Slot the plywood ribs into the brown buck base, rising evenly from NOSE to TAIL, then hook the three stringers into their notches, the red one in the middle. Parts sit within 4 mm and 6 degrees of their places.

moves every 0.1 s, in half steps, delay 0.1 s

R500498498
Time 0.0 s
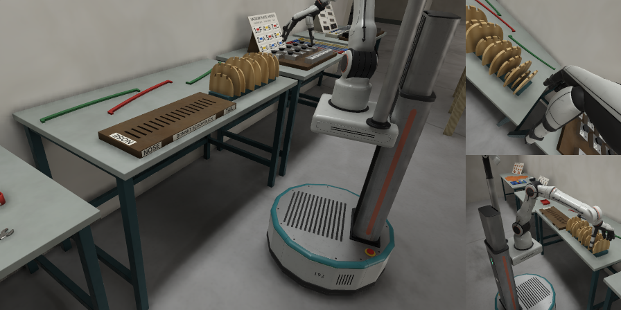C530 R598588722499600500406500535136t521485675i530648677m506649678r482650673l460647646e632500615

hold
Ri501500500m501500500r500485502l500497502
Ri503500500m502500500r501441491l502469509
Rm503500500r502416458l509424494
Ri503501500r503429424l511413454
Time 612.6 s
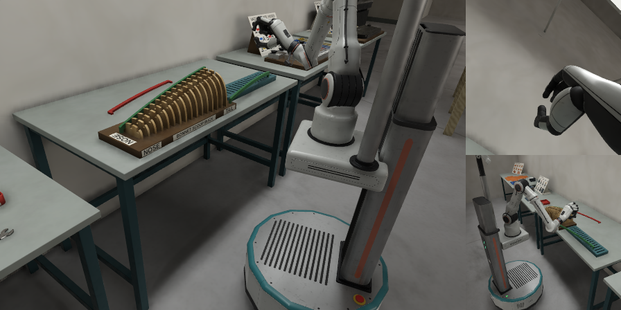C530 R527570654419522554475403503011t524544654i525590657m508562605r486557594l470555585e596510557

R464466502503514490500
R466468502505516488500
R468470502505516488500
R474474505503516486500
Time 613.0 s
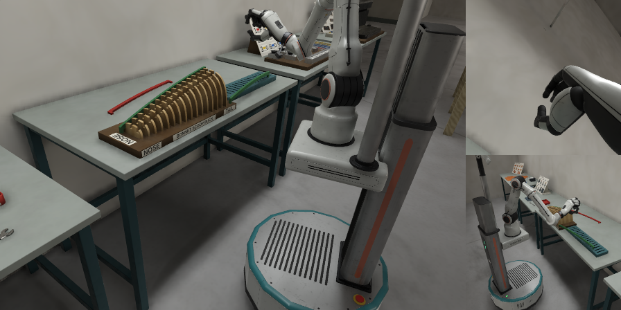C530 R520564655427527562468405503011t524544654i525590657m508562605r486557594l470555585e593505547

R478478509503520484500
R487484513505522482500
R495488516505524480500
R505496524503524478500
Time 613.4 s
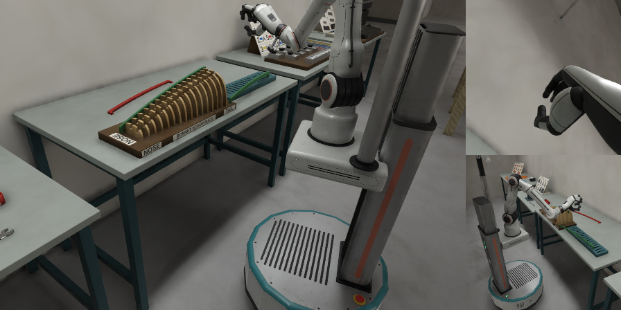C530 R516560659440533573457410506011t524544654i525590657m508562605r486557594l470555585e592502538

R514504527503526474500
R522512531502528470500
R530516532500526470500
R538524532498526468500
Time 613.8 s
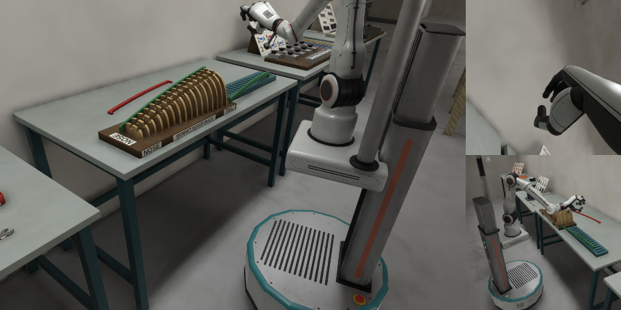C530 R521563666463542583441420514011t524544654i525590657m508562605r486557594l470555585e592500531

R544528530496526464500
R545532526494524462500
R545534520492520460500
R547536513490518461500
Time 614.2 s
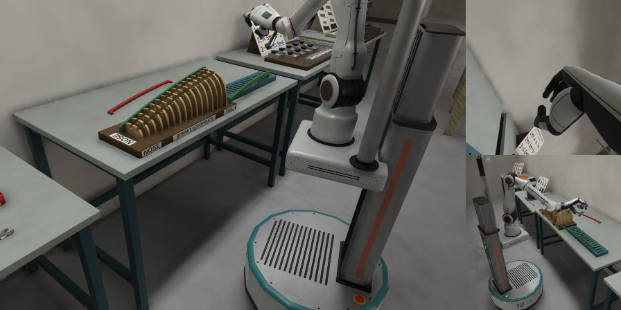C530 R531570673491551586426439528011t524544654i525590657m508562605r486557594l470555585e593500528

R546534507488514463500
R544534502484512465500
R540534498482510467500
R536532494480508471500
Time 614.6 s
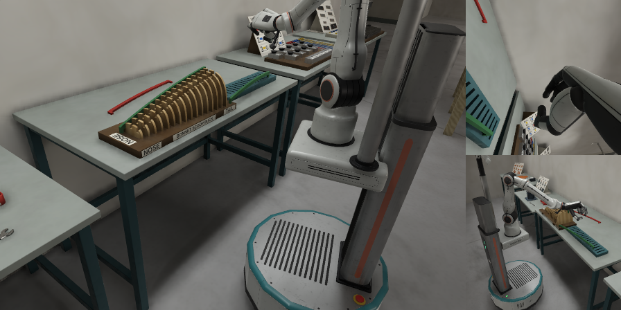C530 R542579674514559580415465540011t524544654i525590657m508562605r486557594l470555585e593499526

R532528492477508477500
R528526490475508481500
R522522491473506487500
R517520489474506493500
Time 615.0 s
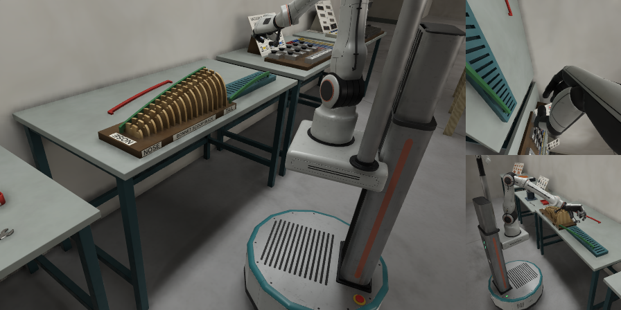C530 R549587671529570566414490549011t524544654i525590657m508562605r486557594l470555585e593499527

R513516489474506497500
R505512488472506502500
R497508486472506506500
R491506486472504510500
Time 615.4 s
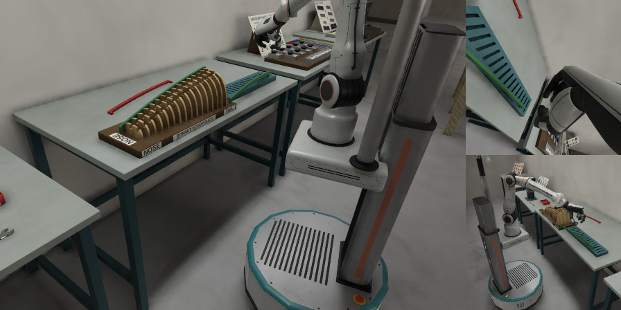C530 R551590668531580551415499553011t524544654i525590657m508562605r486557594l470555585e592500529

R487502485475504511500
R483498485475502511500
R481496483475502513500
R479492485477502513500
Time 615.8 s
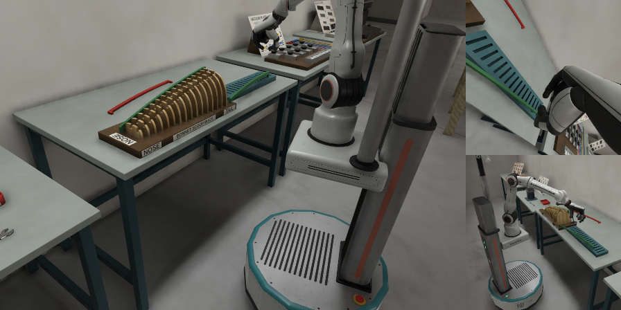C530 R547591664525591533416504554011t524544654i525590657m508562605r486557594l470555585e591501534

R477490483479500513500
R475486483481498513500
R475484483483498513500
R477486485485498513500
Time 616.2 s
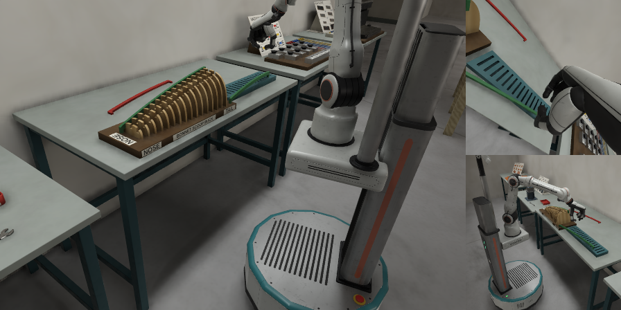C530 R541589660516597518416504553011t524544654i525590657m508562605r486557594l470555585e591502537

R479486487485498513500
R479484487487498511500
R481484487489498511500
R483484489491498511500
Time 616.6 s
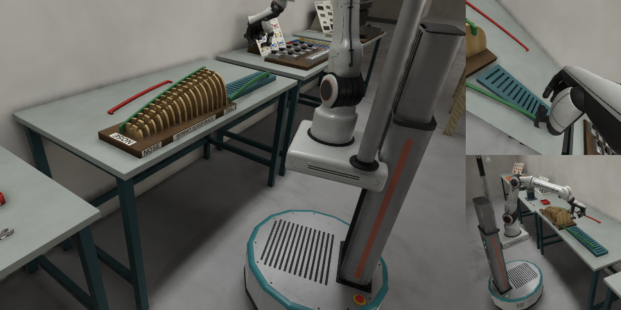C530 R536586656508599508414502551011t524544654i525590657m508562605r486557594l470555585e590503540

R487486491492498508500
R489490491492498506500
R492492492494498504500
R494492496496498504500
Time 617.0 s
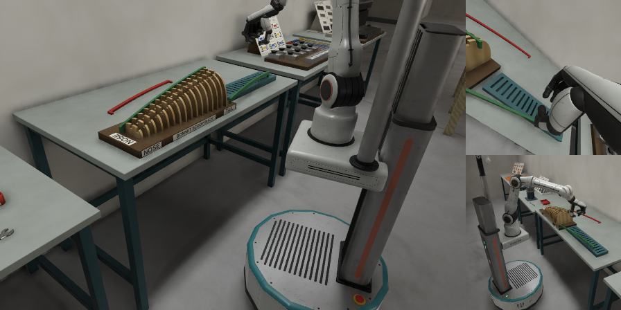C530 R532584654502600502413501550011t524544654i525590657m508562605r486557594l470555585e590503542

R496494496
hold
hold
hold
R502516498
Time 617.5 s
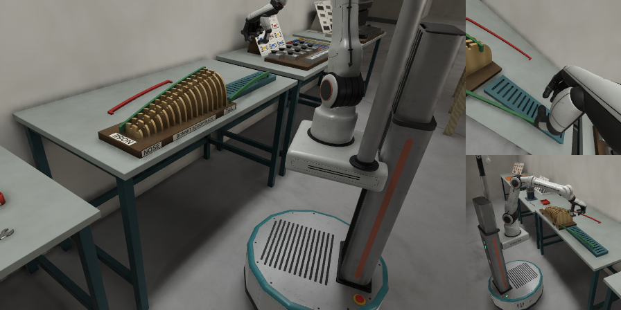C530 R532583654501600501413500549011t524544654i525590657m508562605r486557594l470555585e590504543

R502534498
R500552498
R500562498
R500578498
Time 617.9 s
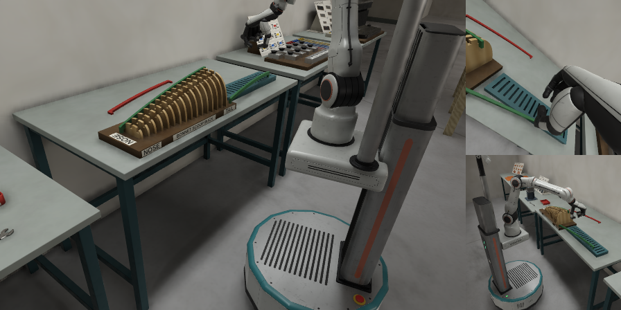C530 R532592654501600501413500549011t524544654i525590657m508562605r486557594l470555585e589504545

R502586498
R502590498
R500582498
R500572498
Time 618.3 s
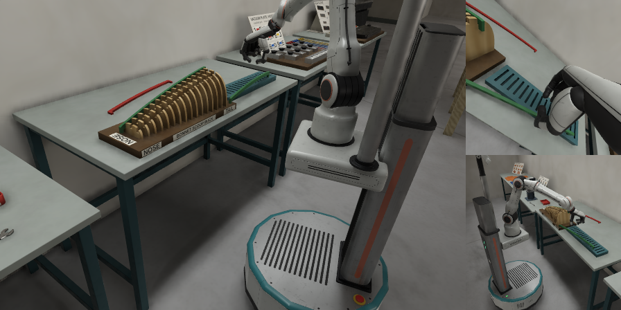C530 R532609654501600500413500549011t524544654i525590657m508562605r486557594l470555585e588506549

R502562496
R502542498
R502530498
R500512498
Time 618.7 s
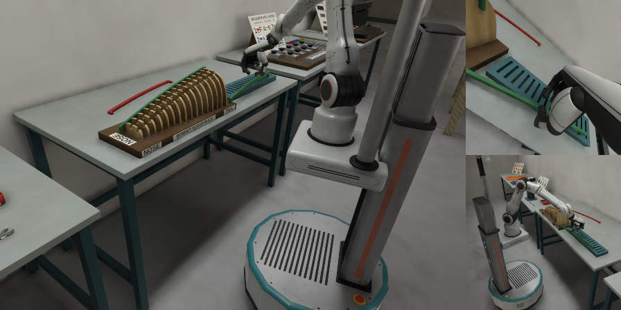C530 R532623654501600500413500549011t524544654i525590657m508562605r486557594l470555585e587509554

R500504498
hold
hold
hold
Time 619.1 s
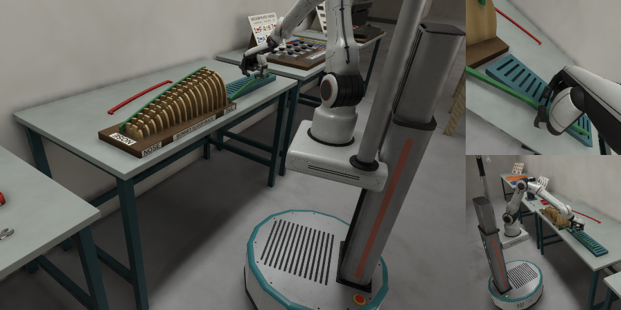C530 R532625654500600501413500550011t524544654i525590657m508562605r486557594l470555585e587509555

hold
hold
hold
R502496498
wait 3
R500516496498500500500
R500532494498498498500
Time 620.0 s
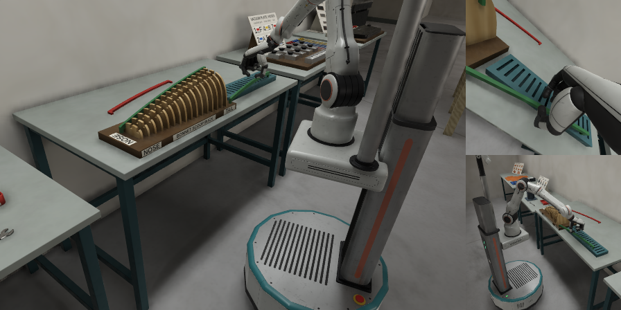C530 R532625654500600501413500550011t524544654i525590657m508562605r486557594l470555585e587509554

R500536494
R500526498500500500500
R500514498
hold
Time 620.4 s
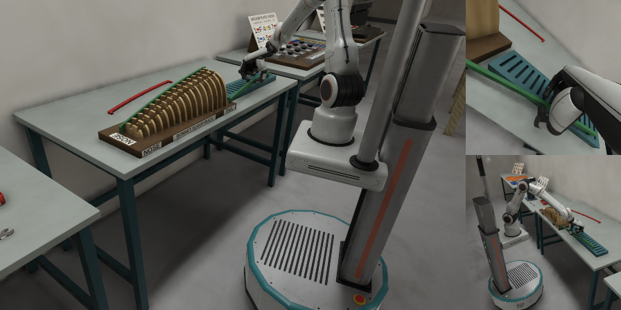C530 R532632653501600500413501549011t524544654i525590657m508562605r486557594l470555585e586511558

hold
R502498498t500503500i500497500
Rt500505500i500495500
Ri500495500
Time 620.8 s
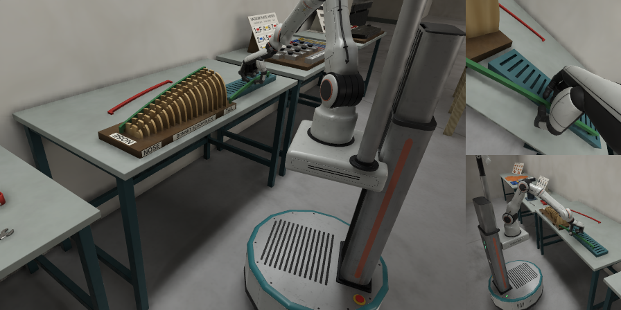C530 R532632653501600500413501549009t524545654i525589657m508562605r486557594l470555585e586511558

Rt500503500i500495500
Rt500502500i501495500
Rt500502500i501494500
Rt500503500i501494499
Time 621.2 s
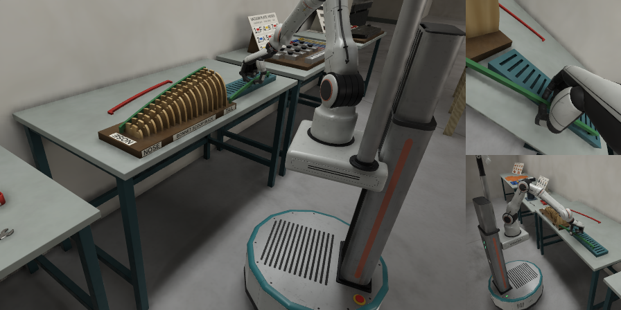C530 R532632653501600500413501549002t524549655i526583657m508562605r486557594l470555585e586511558

Rt500503500i500494499
Rt500504500i500495500
Rt500500499i500498499
R500498498t501502498i501497497m500500497r500500497l501500497
